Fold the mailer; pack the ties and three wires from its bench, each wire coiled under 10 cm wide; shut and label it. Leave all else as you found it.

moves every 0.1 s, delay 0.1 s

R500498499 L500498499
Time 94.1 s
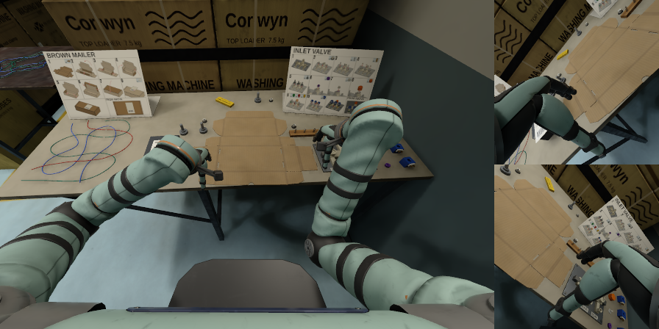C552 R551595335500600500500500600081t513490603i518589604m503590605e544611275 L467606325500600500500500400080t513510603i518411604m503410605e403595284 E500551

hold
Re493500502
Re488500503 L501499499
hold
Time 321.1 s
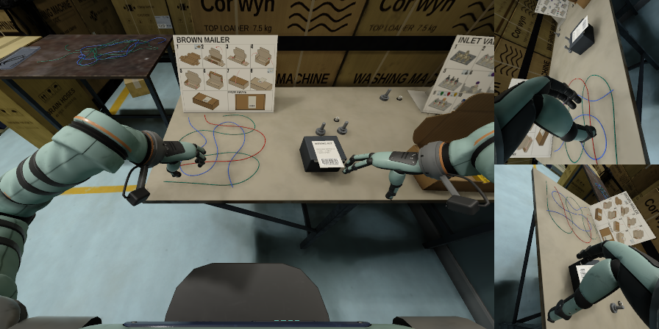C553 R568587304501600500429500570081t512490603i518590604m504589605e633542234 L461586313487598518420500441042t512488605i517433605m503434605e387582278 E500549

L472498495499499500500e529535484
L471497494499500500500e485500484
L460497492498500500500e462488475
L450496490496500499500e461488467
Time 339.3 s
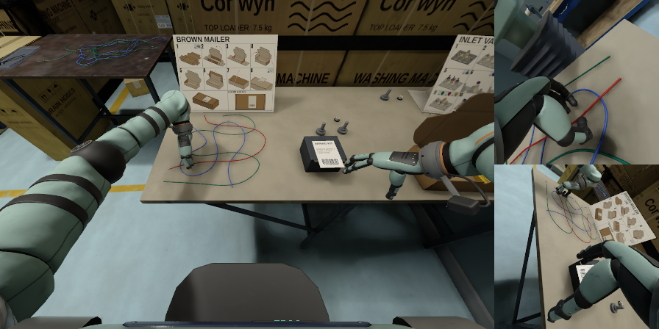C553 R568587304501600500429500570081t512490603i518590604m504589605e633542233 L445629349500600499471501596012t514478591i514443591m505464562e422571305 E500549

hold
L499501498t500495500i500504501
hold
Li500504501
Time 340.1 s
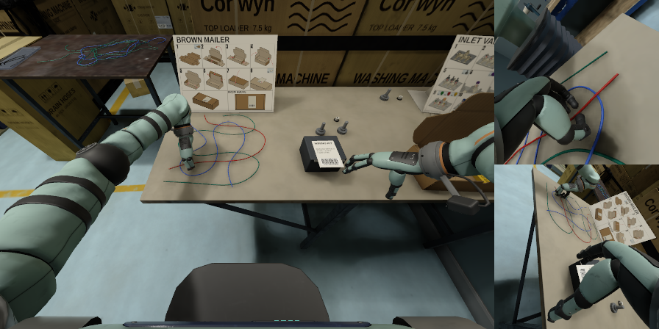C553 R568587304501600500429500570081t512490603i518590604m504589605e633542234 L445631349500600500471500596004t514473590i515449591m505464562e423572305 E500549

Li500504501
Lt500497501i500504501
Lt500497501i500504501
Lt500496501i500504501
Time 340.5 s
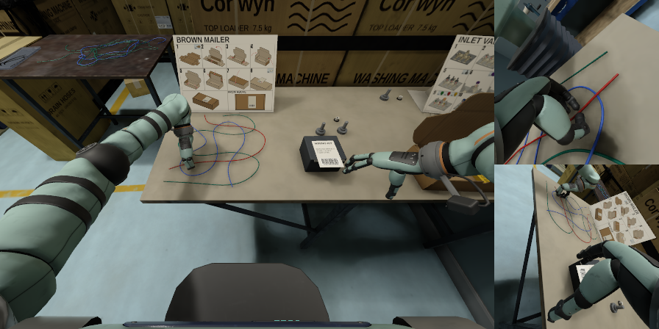C553 R568587304501600500429500570081t512490603i518590604m504589605e633542234 L445631349500600500471500596000t514471590i516453591m505464562e423572305 E500549

Lt500496500i500504500
Lt501496500i501504500
Lt501496500i501504500
hold
L498502499t500499499i500501499
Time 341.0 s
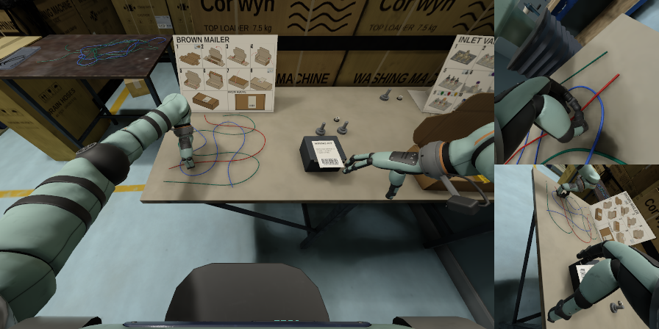C553 R567587304501600500429500570081t512490603i518590604m504589605e633542234 L445631349500600500471500596000t515468591i516456592m505464562e423572305 E500549

Lt500496498i500504498m500500498
Lm500500497
hold
Lm500500497
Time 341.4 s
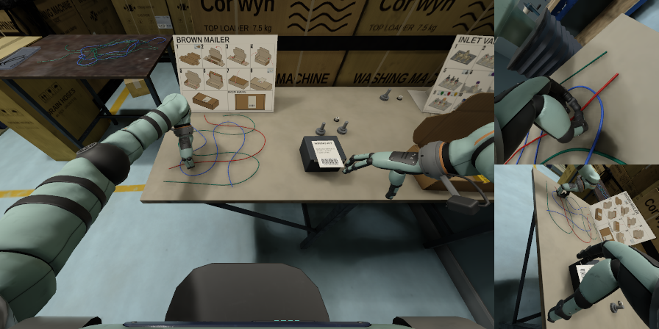C553 R567587304501600500429500570081t512490603i518590604m504589605e633542234 L445631349500600500471500596000t514468590i516456591m505464560e423572305 E500549

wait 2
Lm500500497
L499501499
L499497499
L499493499
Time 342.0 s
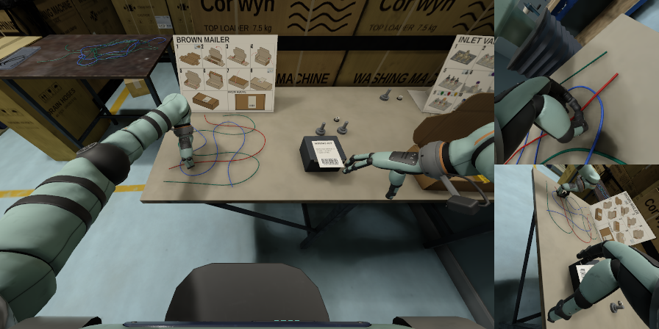C553 R568587304501600500429500570081t512490603i518590604m504589605e633542234 L445631349500600500471500596000t514468591i516456591m505463556e423572305 E500549

L499487499i501504498m500499499
L499484498t501495497
Lm500499499
L499496498
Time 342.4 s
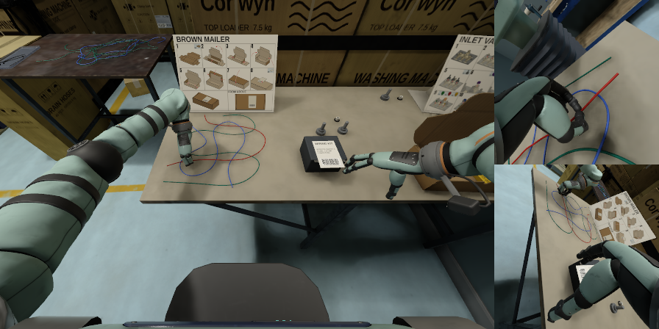C553 R568587304501600500429500570081t512490603i518590604m504589605e633542233 L445627349500600500471500596000t515468591i516457592m505463555e421570304 E500549

hold
hold
hold
hold
hold
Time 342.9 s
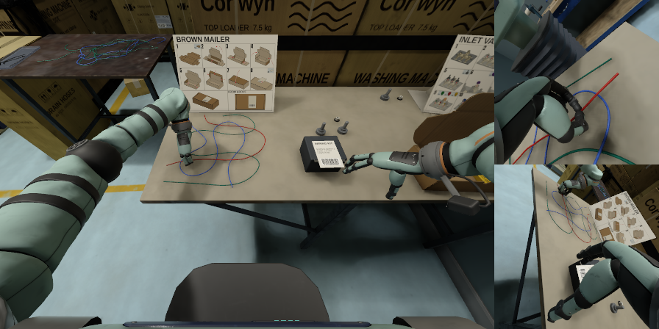C553 R568587304501600500429500570081t512490603i518590604m504589605e633542233 L445626349500600500471500596000t515468591i516457592m505462554e420570305 E500549

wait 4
L500496492500486500500
L501493485500472500500
L501493482500467500500
L503494483500465499500
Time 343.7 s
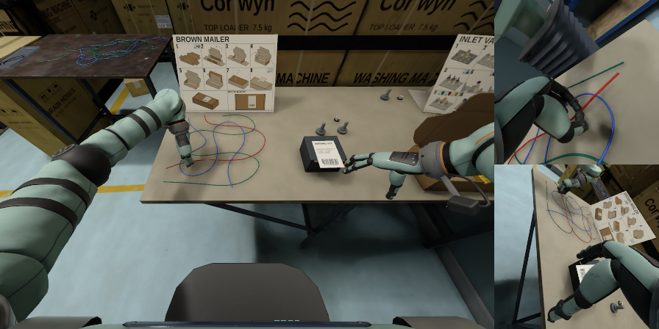C553 R567587304500600500429500570081t512490603i518590604m504589605e633542233 L446625346499600500452500588000t515468591i516457592m505462554e412572301 E500549

L505494484500464499500
L507495485500464499500
L509496485500463499500
L512497485500462499500
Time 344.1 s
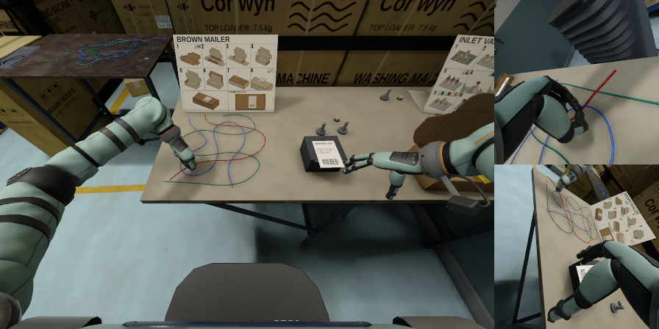C553 R568587304501600500429500570081t512490603i518590604m504589605e633542234 L449623339499600501414499551000t515468591i516457592m505462554e396576290 E500549

L515497486500461499500
L518497487500460499500
L521498489500461499500
L523498492500462499500e496509489
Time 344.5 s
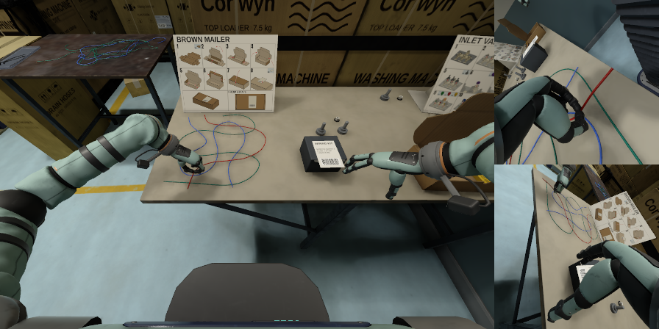C553 R568587304501600500429500570081t512490603i518590604m504589605e633542234 L455623334498600500400498495000t515468591i516457592m505462554e386578280 E500549

L525498496501464499500
L527499498501465499500
L529500500501467499500
L530500501501468499500e527522510
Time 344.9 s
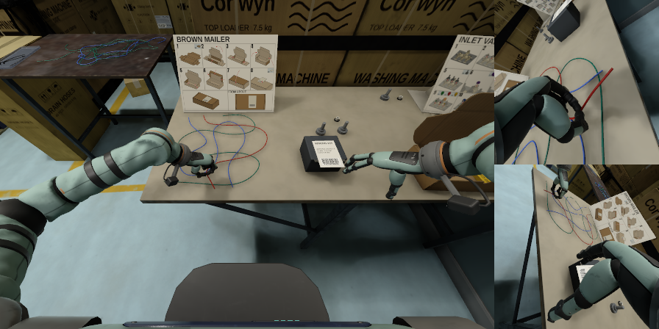C553 R568587304501600500429500570081t512490603i518590604m504589605e633542234 L466622332499600499417499444000t515468591i516457592m505462554e387582278 E500549

L532500502501470500500e535524512
L534501503501473500500
L536501506501476500500
L539502509501479500500
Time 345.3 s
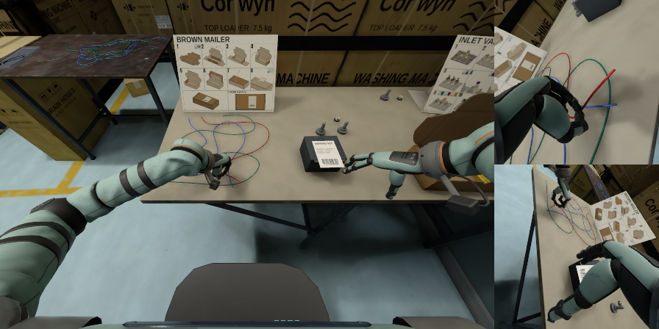C553 R568587304501600500429500570081t512490603i518590604m504589605e633542234 L480623334500600499450499413000t515468591i516457592m505462554e401592283 E500549

L541503512501482500500
L542503513501484500500
L541503511501489500500
L539503508501493501500
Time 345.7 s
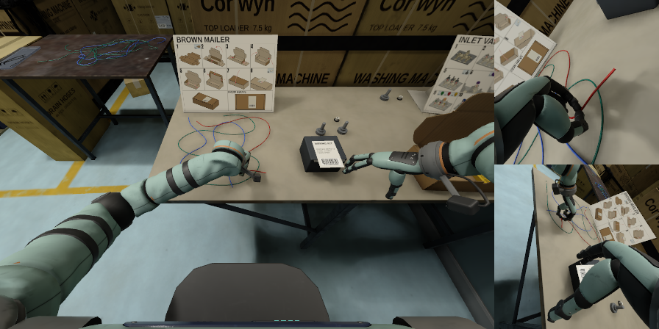C553 R568587304501600500429500570081t512490603i518590604m504589605e633541234 L498625339500600499476499403000t515468591i516457592m505462554e423597289 E500549

L537503505501496500500
L536502503501498500500e535493507
L535502502501499500500e534491506
L532503501501499500500e531492503
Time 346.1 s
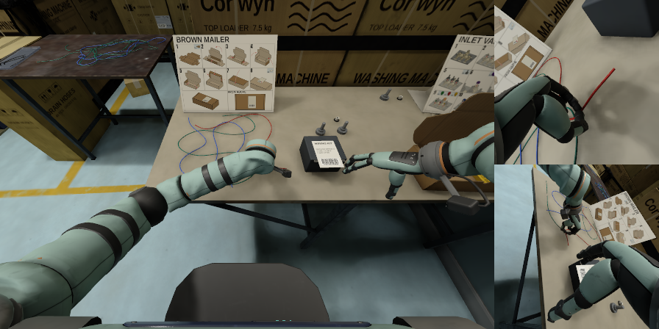C553 R567587304501600500429500570081t512490603i518590604m504589605e633541234 L514627342500600500483499401000t515468591i516457592m505462554e441595293 E500549

L519506500
L506509499
hold
L498501498
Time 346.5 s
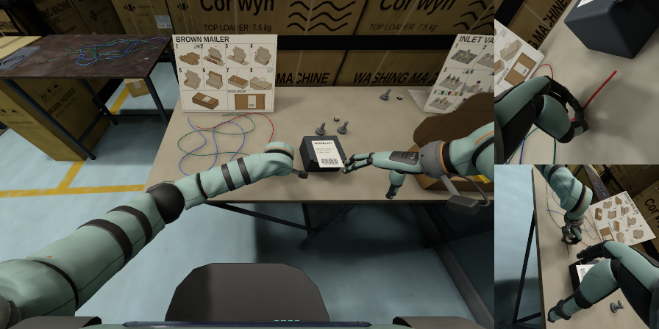C553 R567587304501600500429500570081t512490603i518590604m504589605e632541234 L523630342499600500485500401000t515468591i516457592m505462554e449593293 E500549

hold
hold
hold
hold
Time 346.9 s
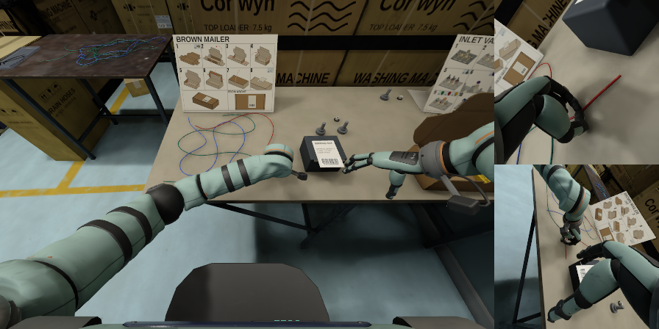C553 R567587304501600500429500570081t512490603i518590604m504589605e633541234 L523631342500600500484500401000t515468591i516457592m505462554e449594293 E500549

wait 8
Lt500499499i499500499m500501501
Lt499508501i498489500m500501504
Lt499513500i497482500
Lt499516500i498485500
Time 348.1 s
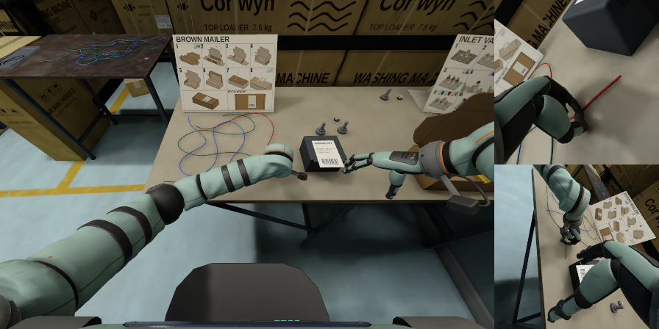C553 R567587304501600500429500570081t512490603i518590604m504589605e633541234 L523631342500600500484500401000t514469591i516455591m505463556e449594293 E500549

Lt500513500i499488500m500500505
hold
Lt500503500
L499498500
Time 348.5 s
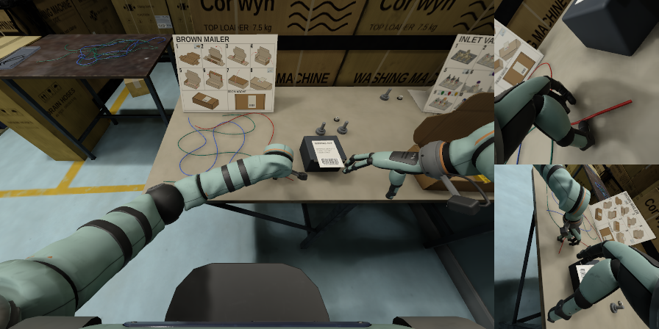C553 R567587304501600500429500570081t512490603i518590604m504589605e633541234 L523631342500600500484500401021t514485591i514438591m505464561e449594293 E500549

L499491500i499498500
L500481499
L500472498i499500500
L499468499i500501500
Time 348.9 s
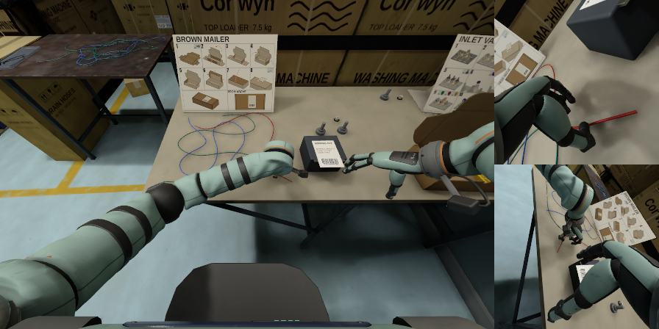C553 R567587304501600500429500570081t512490603i518590604m504589605e633541234 L523627342500600500484500401023t513486591i513435591m505463562e450593293 E500549

L499477499
L499490499
hold
Lt500499500
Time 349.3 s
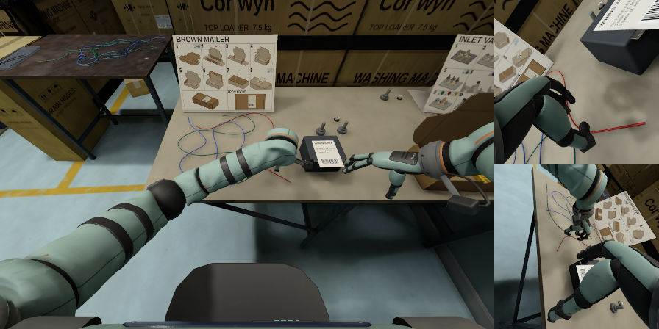C553 R567587304501600500429500570081t512490603i518590604m504589605e633541234 L523618342500600500484500401023t513486591i513436591m505463562e451591294 E500549

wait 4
L498498499
hold
hold
hold
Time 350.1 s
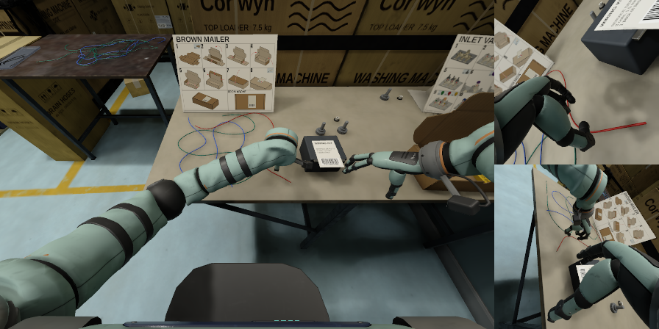C553 R567587304501600500429500570081t512490603i518590604m504589605e633541234 L523618342500600500484500401022t513485591i513436591m505463562e450591294 E500549

hold
Li500499501
Lt500503505i500495507m500500508
Lt502512512i501485513m499491527
Lt502521513i502481512m498466540
Lt500521507i504482505m499455534
Lt498515501i502490500m499459517
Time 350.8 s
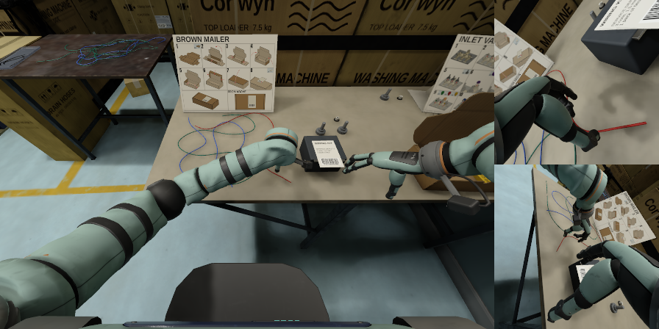C553 R567587304501600500429500570081t512490603i518590604m504589605e633541234 L523618342500600500484500401055t515500604i514418605m504447597e450591294 E500549

Li503495499m500474504
Lm500487499
hold
Lm500497499
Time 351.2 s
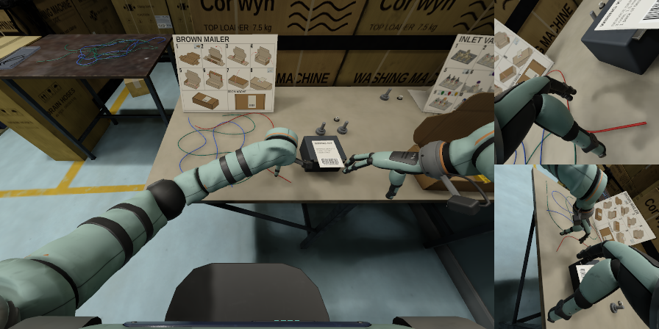C553 R567587304501600500429500570081t512490603i518590604m504589605e633541234 L523618342500600500484500401080t513510603i518410604m503412606e450591294 E500549

hold
R499498501501501500500
R500497507503503501500
R501497514505506501500
R502495521507509502500e501502505
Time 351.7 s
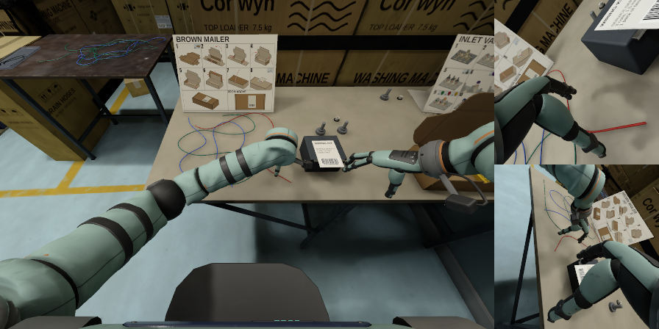C553 R567587306500600502431498572081t512490603i518590604m504589605e633541234 L523618342500600500484500401080t513510603i518410604m503410605e450591294 E500549

R503493527510511504500e500505507 Le500497502
R503491532512512506500e500504508
R503487536515512507500e499501510
R501483538517511508500e499502512
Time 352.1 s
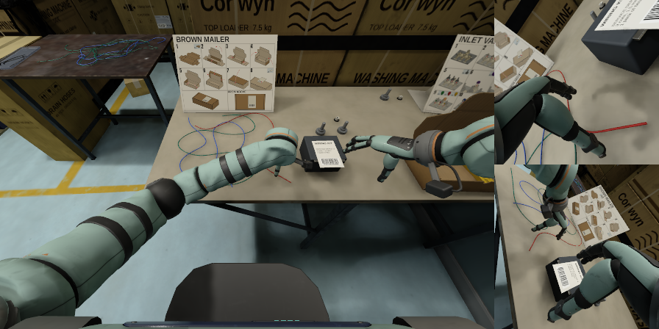C553 R569585318496599516443485581081t513490603i518590604m504589605e632542237 L523618343499600500484500401080t513510603i518410604m503410605e450591295 E500549

R499479539519508509500e499502513
R496477537520505511500e499502513
R493476532520501512500e499501512
R489475526518496511500e497499515
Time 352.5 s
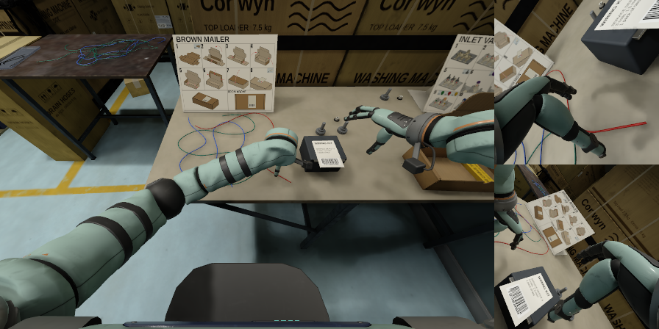C553 R569577336486590541458457580081t513489603i518590604m504589605e632541243 L523618342499600500484500401080t513510603i518410604m503410605e450591295 E500549

R485479519515491510500e497497515
R483484512511487508500e498497513
R482492504507484504500e497497513
R484501497502482500500e498495512 L499498498
